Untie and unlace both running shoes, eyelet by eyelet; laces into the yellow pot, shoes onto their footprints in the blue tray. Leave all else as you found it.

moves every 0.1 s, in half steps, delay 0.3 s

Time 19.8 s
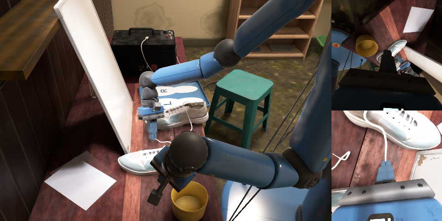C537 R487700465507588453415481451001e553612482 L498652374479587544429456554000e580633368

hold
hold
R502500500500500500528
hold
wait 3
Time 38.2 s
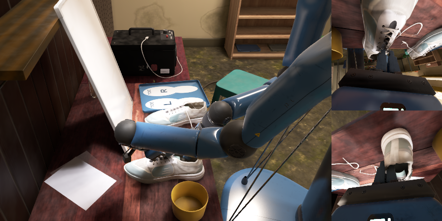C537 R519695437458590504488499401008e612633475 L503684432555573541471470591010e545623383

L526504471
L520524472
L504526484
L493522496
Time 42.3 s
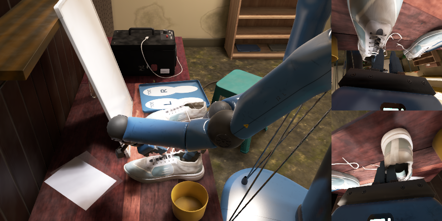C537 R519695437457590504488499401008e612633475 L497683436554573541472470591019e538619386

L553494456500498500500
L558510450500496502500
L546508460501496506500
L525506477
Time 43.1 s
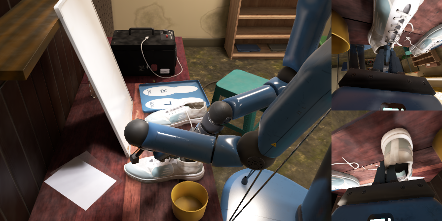C537 R519695437457590504488499401008e612633475 L510679426551575543470469590019e556628378

L496512499499502496500
L494526500498504492500
L490528501499504494500
L490522501
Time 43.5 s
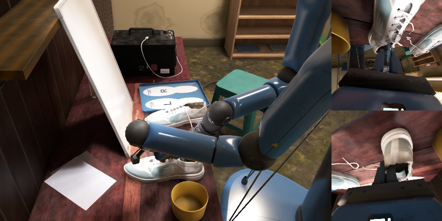C537 R519695437457590504488499401008e612633475 L510680426551575543470469590019e555628378

L487514499
L485510498500500500500
L481508499
L479508499
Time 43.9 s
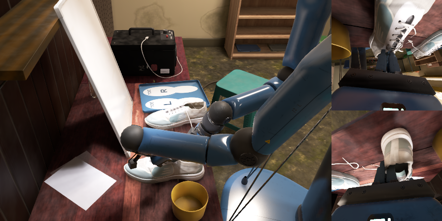C537 R519695437457590504488499401008e612633475 L508685426555573541471471591010e550626379

L482508501
L488510501
hold
hold
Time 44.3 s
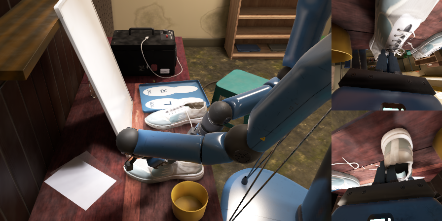C537 R518695437457590505487499401008e612633474 L505686426556572541471471591010e546624380

L488506501499498502497
L485506500
L485508500499498504495
L494508501
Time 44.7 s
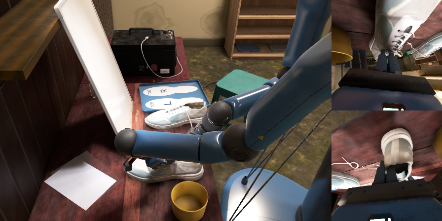C537 R518695437457590504487499401008e611633474 L505686426556572541472470591010e545624380

L498504500
L500504500498500500508
hold
hold
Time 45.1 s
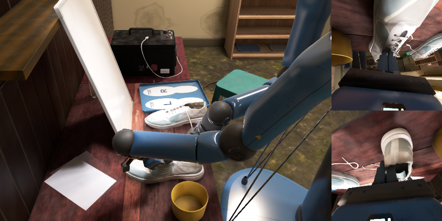C537 R518695437457590504488499401008e612633475 L503687426555573541471470591002e544623381

L500504500
hold
hold
hold
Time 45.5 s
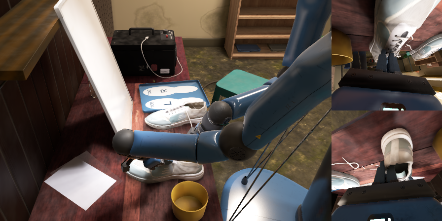C537 R518695437457590504487499401008e612633475 L503687426555573541471470591010e544623381

L500502502500500500490
hold
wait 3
L502504500
hold
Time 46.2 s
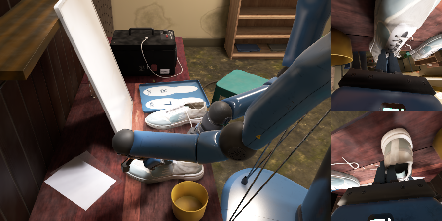C537 R519695437457590504487499401008e612633475 L502687426555573541471470591005e544623381

L503494505499498502500
L505476513499498504500
L499458527499500513500
L488448542498500523500
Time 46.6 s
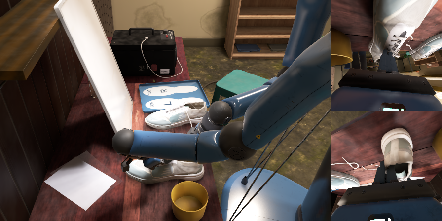C537 R519695437457590504488499401008e612633475 L503687426554573541471470591001e545624381

L480446552499500529500
L477450555500500531500
L478484551499500529500
L483532546500500525500
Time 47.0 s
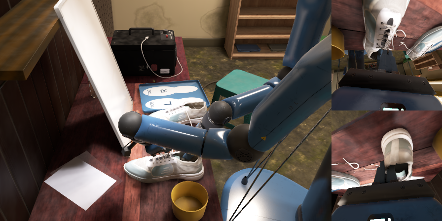C537 R519695437457590504487498401008e612633475 L501677434542582540476468592001e551626382

L485550537501500518500
L489546523501500512500
L495528512502500508500
L499510504
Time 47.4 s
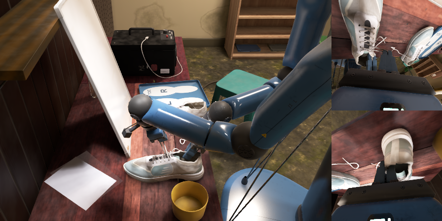C537 R519695437458590504487499401008e612633475 L497681444526588539483465592001e553626385

L500502502
hold
L500500500500500500518
hold
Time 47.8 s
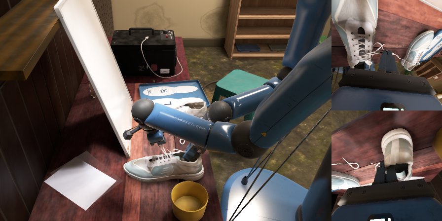C537 R519695437458591504487499401008e612633475 L496684446523589539484464592001e553626386

hold
hold
hold
L500488502
L503466503
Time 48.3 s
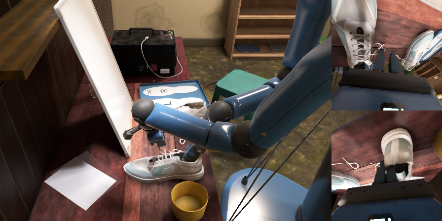C537 R519695437457590504488499401008e612633475 L496684446523589539484464592019e553626386

L509454496501500496500
L516456482501500487500
L524474463500500477500
L532498449501500471500
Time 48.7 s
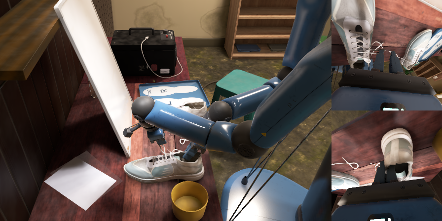C537 R519695437457590504488499401008e612633475 L497679446523589539484464592019e554626385

L537512441502500468500
L537514441502500468500
L531512451502498477500
L525510461503494489500
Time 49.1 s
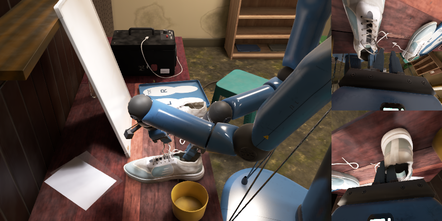C537 R519695437457590504488499401008e612633475 L503676437539583540477466591019e554627381

L516506475503494495500
hold
L500500500
hold
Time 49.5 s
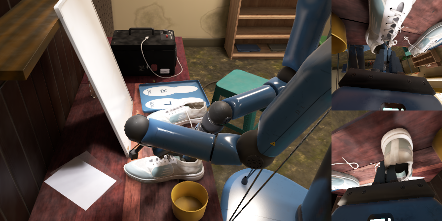C537 R519695437457590504488499401008e612633475 L509678427549576544470467590019e557629377

L500500500500500500491
L498510500500502498500
L494528500498506492500
L492534500498506490500
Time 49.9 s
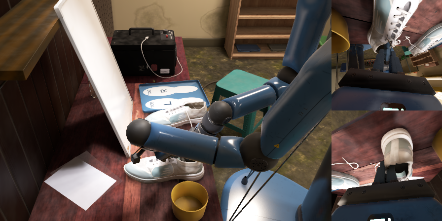C537 R519695437457590504488499401008e612633475 L510678426549575544469468589019e557629377

L489526499499504494500
L487518499
L485514500
L483510498
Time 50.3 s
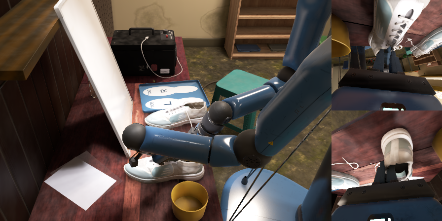C537 R519695437457590504488499401008e612633475 L509684426555573542471470591018e551626379

L479508499
L479510499
L484510500
L487512499
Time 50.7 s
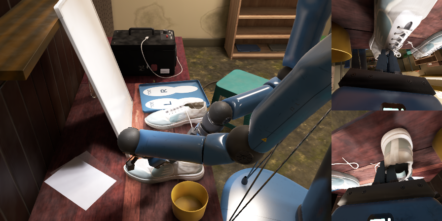C537 R518695437457590504487499401008e612633474 L506686426556572541471470591010e547624380

hold
hold
L485508500
L484508500
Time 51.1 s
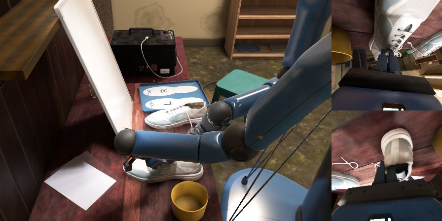C537 R518695437457590504487499401008e611633474 L505686426557571542472469591010e545624380

L485510500
L494508500
L498506500
hold
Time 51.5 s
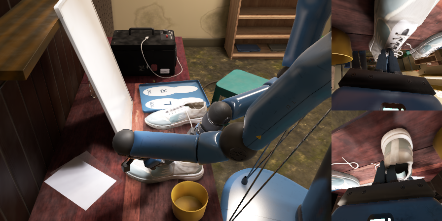C537 R518695437457590504487499401008e612633475 L503687426556572542471470591010e544623380

hold
L500504500498500500495
L500504500498500500495
L500504500498500500495
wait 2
